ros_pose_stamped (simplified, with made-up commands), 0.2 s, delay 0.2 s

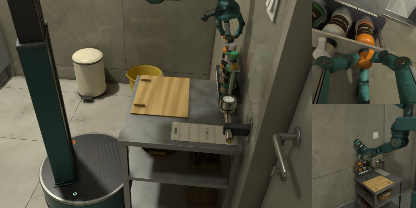R 641 -228 251, 29 -1 -96, 51 85 14, 21, tips 0 -18 151, 17 10 151, -17 10 151. Base. Camera 53 -1251 773, 21 77 -60, 97 -26 1
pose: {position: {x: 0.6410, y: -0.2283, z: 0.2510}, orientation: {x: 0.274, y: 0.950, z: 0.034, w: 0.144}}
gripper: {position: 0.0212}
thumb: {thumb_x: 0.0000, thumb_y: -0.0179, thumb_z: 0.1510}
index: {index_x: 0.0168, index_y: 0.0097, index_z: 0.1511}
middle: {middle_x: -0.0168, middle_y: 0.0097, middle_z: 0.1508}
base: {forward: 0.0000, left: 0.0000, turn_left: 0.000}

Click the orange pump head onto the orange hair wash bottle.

pose: {position: {x: 0.6408, y: -0.2282, z: 0.2536}, orientation: {x: 0.275, y: 0.951, z: 0.035, w: 0.134}}
gripper: {position: 0.0067}
thumb: {thumb_x: 0.0000, thumb_y: 0.0020, thumb_z: 0.1409}
index: {index_x: -0.0083, index_y: -0.0044, index_z: 0.1362}
middle: {middle_x: 0.0074, middle_y: -0.0044, middle_z: 0.1361}
